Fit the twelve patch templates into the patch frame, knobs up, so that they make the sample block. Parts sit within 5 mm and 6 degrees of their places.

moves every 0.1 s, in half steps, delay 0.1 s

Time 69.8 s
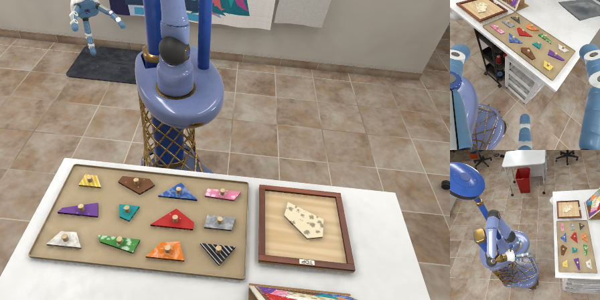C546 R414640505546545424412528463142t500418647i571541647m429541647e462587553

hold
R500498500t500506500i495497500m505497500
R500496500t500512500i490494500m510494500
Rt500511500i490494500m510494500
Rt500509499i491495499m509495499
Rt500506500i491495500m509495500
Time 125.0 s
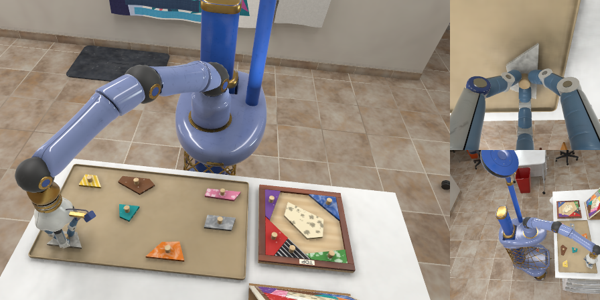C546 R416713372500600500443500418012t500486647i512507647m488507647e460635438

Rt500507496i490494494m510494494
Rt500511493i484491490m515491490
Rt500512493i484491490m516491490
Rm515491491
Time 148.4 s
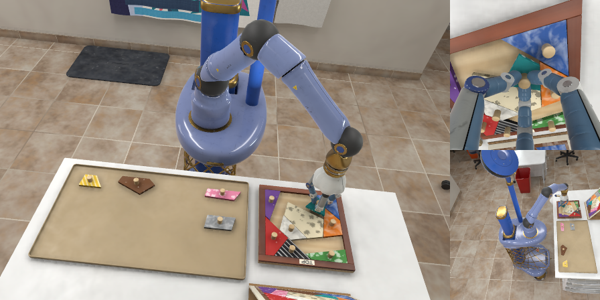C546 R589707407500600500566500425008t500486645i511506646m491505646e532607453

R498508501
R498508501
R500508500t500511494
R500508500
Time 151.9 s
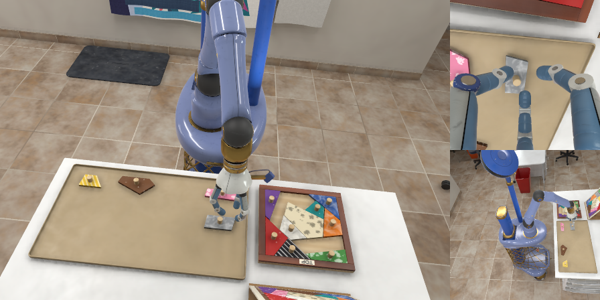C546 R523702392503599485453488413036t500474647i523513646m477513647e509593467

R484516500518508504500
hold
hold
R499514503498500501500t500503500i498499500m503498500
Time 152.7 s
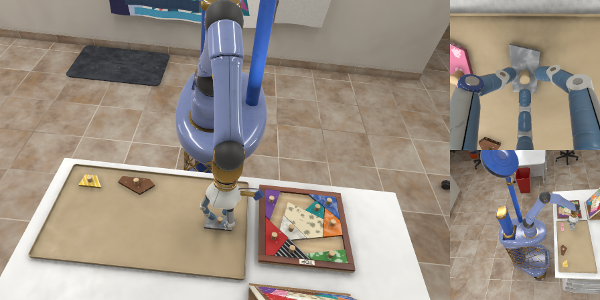C546 R518711393500600500446500416028t500479647i520511646m481511647e509598457

R500508500t500506500i496498500m505497500
R500504500t500506500i496498500m505497500
R500504500t500505500i496498500m505497500
Ri496498500m505497500
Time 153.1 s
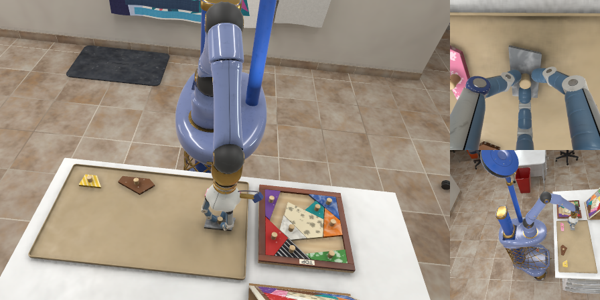C546 R518713393500600500446500416016t500486647i516509646m486508647e509599456

Ri496498500
Rt500503498i497498498m505498497
Rt500508495i491495494m510494493
R500496500t500513493i485491491m516491490
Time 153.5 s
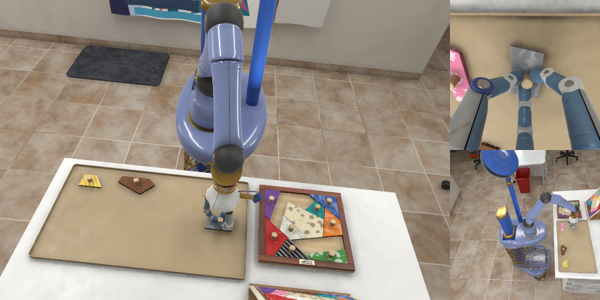C546 R518713393500600500446499416011t500488647i514508647m489506648e509599456

R500480500t500513493i484491490m516491489
R503462501497500499500i484491491m516491490
R512456500487500498500t500510495i487493493m513493492
R527458499475498496500t500508496i489494494m511494494
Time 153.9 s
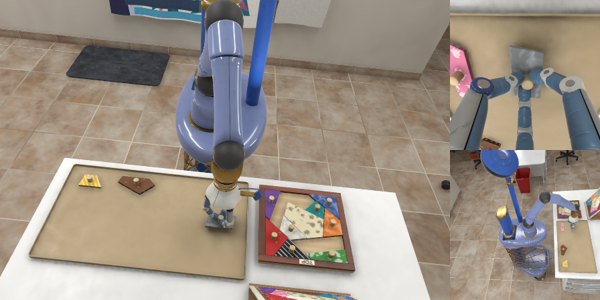C546 R518710393500600499446499416008t500490646i513507646m490505646e509598459

R552458494462494493500
R576460493453492489500
R599468489453490485500i488493494m512494493
R612478484458490482500t500510495i486492492m514493492
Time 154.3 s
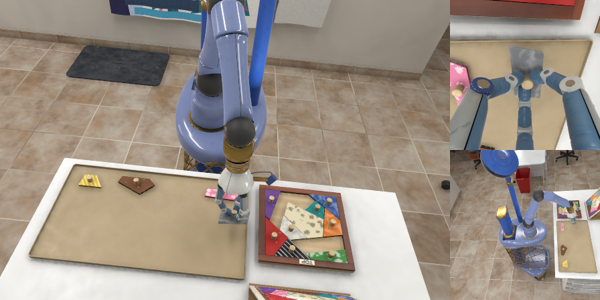C546 R526701391504597478448483417008t500490646i513507646m490505646e510591472

R619488480471488484500t500511494i485492491m515492490
R619494480486488487500t500512494i484491491m516491490
R620498478498488492500
R622504477510488497500
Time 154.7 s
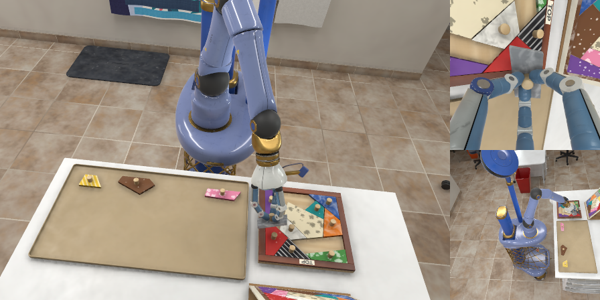C546 R550697387517587455451468419008t500490646i513507646m490505646e515591474

R622510477524488507500
R618514474535488515500
R605518475541490521500t500509495i486493492m513493492
R585520481541494525500t500511494i484492491m515492491
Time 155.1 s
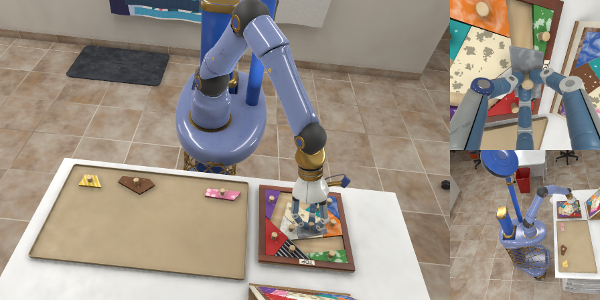C546 R580698383517594471460480410008t500491646i513507646m490505646e528601460

R559520486535496522500t500509495i486493492m513493492
R534520491526498518500t500511494i484492491m515492491
R513526495515498510500i484491491
R504530498
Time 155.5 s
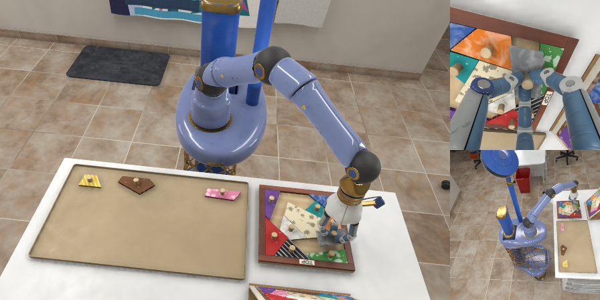C546 R593703381501600498466498406008t500491646i513507646m490505646e543621444

R500518500t500509495i486492492m513493492
Rt500507496i488494494m511495494
hold
hold
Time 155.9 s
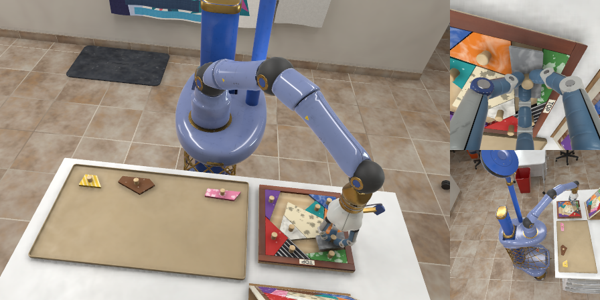C546 R594707380500600500466500406008t500490646i513507646m490506646e544625442

R498502501499504498500
R500504500499508498500
R500506500499508498500
R500508500
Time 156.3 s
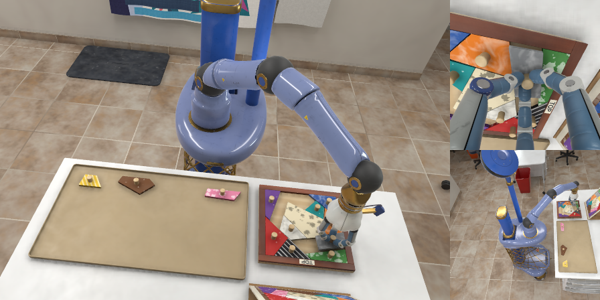C546 R594708380501600499463500407008t500490646i513507646m490506646e544624442

R500508500500502500500
R500510500
R501508502
R501506502
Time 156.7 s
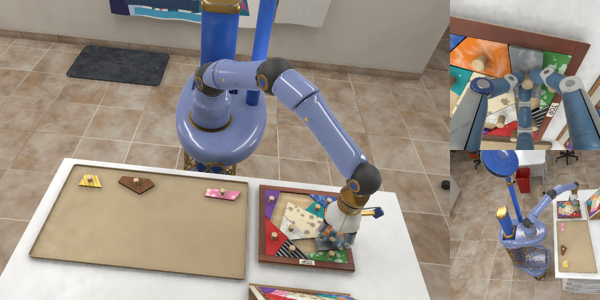C546 R594710380501600499461500408008t500490646i513507646m490506646e544625442

R500506500
R500508500
hold
hold
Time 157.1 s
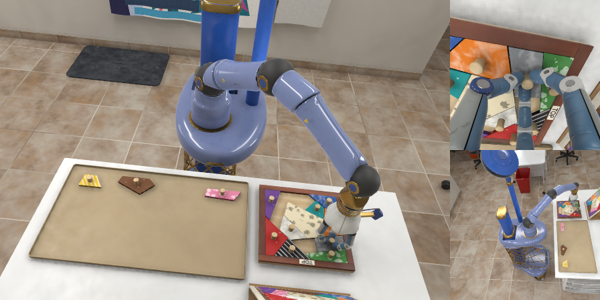C546 R594712380501600499461500408008t500490646i513507646m490506646e545625442

hold
Rt500504498i493497497m505497497
Rt500499500i499500500m500499500
R500498500i501500500m499500500
R498496501t500498500i501501500m499501500
R498496501t500498500i502501500m499501500
R500492500t500497500i502501500m498502500
R500478500t500490500i507505500m492505500
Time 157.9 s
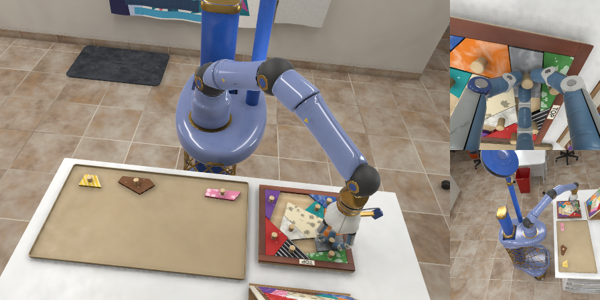C546 R594711381501600499461500408013t500487646i515508647m488506647e545625442

R498462501499500498500t500488500i509506500m490506500
R486456499489502492500i507505500
R470458498478502485500i503502500
R442460498468504479500i499500500
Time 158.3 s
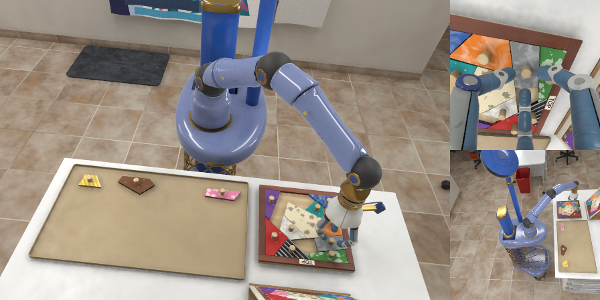C546 R594706380502600498461499408031t500477646i522513647m481511646e542620445

R415466499461508476500i499499500
R391474501457510476500t500499500
R377482501458512482500
R370490505469514490500
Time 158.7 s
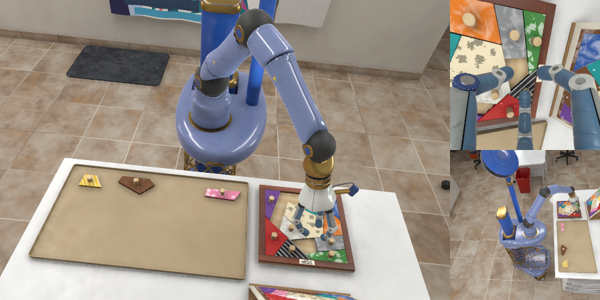C546 R580698379518595472455483412036t500475646i523513647m478513647e526600460

R372496508483514498500
R373500510493516504500
R376502515498516508500
R376502523500516509500
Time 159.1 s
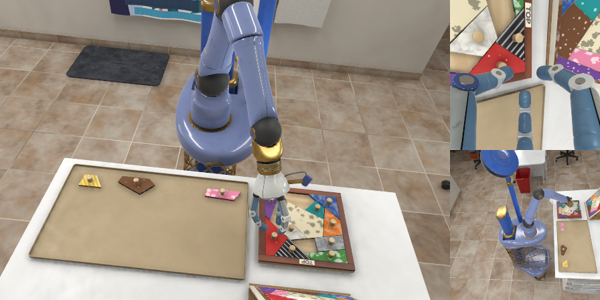C546 R548696379518585451444468423036t500474646i523513647m478513647e514592471

R375500525502516508500
R376500532503516510500
R377502538503516510500
R380502543505516509500
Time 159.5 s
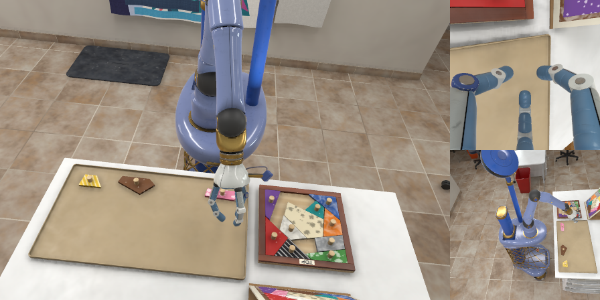C546 R521696385508586450438465430036t500474646i523513647m478513647e507589478

R380502548508516510500
R383504553514516508500
R387506555518516508500
R390506561522516506500
